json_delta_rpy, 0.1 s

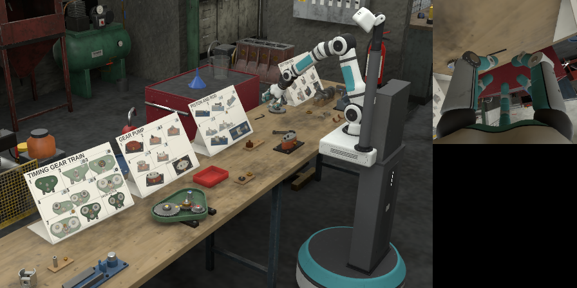R 658 -107 145, 57 -10 -82, 82 15 55, 51, tips 0 -33 147, 32 -10 146, 19 27 146, -19 27 147, -32 -10 147. Base. Camera -935 2534 1247, 55 -73 -41, -80 -60 0

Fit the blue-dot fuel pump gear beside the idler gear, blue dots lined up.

{"base": {"forward": 3.9, "left": -25.1, "turn_left": 0.0}}
